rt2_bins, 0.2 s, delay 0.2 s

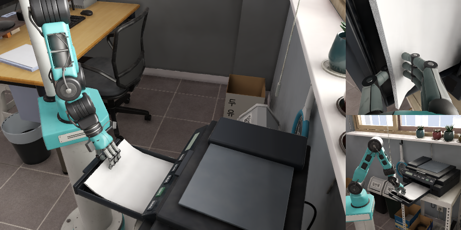R 83 -372 59, 26 -33 -91, 60 -68 42, 10, tips 0 -20 123, 19 4 121, 0 4 122, -19 4 122. Camera -21 -1130 795, 33 74 -59, 92 -40 0

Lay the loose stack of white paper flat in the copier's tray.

0 128 128 129 128 128 128 188 128 122 128 128 141 129 128 141 129 128 140 129
